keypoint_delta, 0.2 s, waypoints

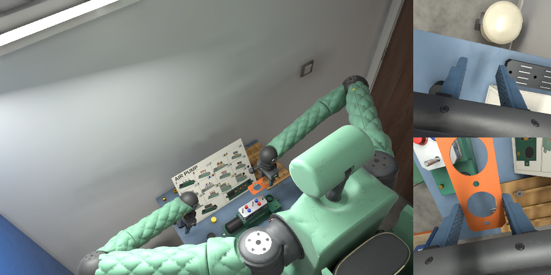R 155 1470 928, 0 100 0, -54 0 84, 55. L -264 1512 709, -23 96 -14, -53 0 85, 42. Base. Camera 1636, -8 76 64, 99 10 0

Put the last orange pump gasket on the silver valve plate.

R474479456497500502502500494 L500500500 B500500500
